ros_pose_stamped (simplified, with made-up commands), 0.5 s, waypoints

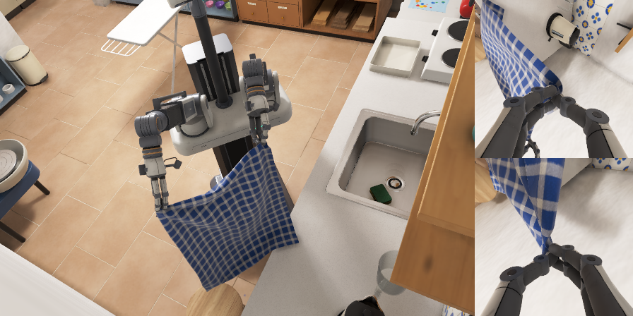R 670 -327 1408, 72 -19 -67, 68 35 64, 0, tips 0 -3 143, 12 1 146, -12 3 146. L 560 37 1408, 82 -22 -52, 56 41 72, 0, tips 0 6 144, 12 -4 146, -12 -4 147. Camera 1329 -107 2336, -62 4 -78, 28 94 -17
right_pose: {position: {x: 0.6699, y: -0.3272, z: 1.4085}, orientation: {x: 0.548, y: 0.730, z: 0.152, w: 0.379}}
right_gripper: {position: 0.0000}
right_thumb: {thumb_x: 0.0000, thumb_y: -0.0031, thumb_z: 0.1432}
right_index: {index_x: 0.0115, index_y: 0.0010, index_z: 0.1456}
right_middle: {middle_x: -0.0115, middle_y: 0.0025, middle_z: 0.1458}
left_pose: {position: {x: 0.5602, y: 0.0373, z: 1.4084}, orientation: {x: 0.513, y: 0.705, z: 0.177, w: 0.456}}
left_gripper: {position: 0.0000}
left_thumb: {thumb_x: 0.0000, thumb_y: 0.0055, thumb_z: 0.1442}
left_index: {index_x: 0.0115, index_y: -0.0042, index_z: 0.1465}
left_middle: {middle_x: -0.0115, middle_y: -0.0035, middle_z: 0.1469}

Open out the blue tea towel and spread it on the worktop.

right_pose: {position: {x: 0.7162, y: -0.3897, z: 1.4752}, orientation: {x: 0.470, y: 0.708, z: 0.136, w: 0.510}}
right_thumb: {thumb_x: 0.0000, thumb_y: 0.0211, thumb_z: 0.1269}
right_index: {index_x: 0.0115, index_y: -0.0201, index_z: 0.1327}
right_middle: {middle_x: -0.0115, middle_y: -0.0193, middle_z: 0.1329}
left_pose: {position: {x: 0.5684, y: -0.0380, z: 1.4757}, orientation: {x: 0.437, y: 0.659, z: 0.123, w: 0.600}}
left_thumb: {thumb_x: 0.0000, thumb_y: -0.0214, thumb_z: 0.1264}
left_index: {index_x: 0.0115, index_y: 0.0185, index_z: 0.1333}
left_middle: {middle_x: -0.0115, middle_y: 0.0210, middle_z: 0.1326}
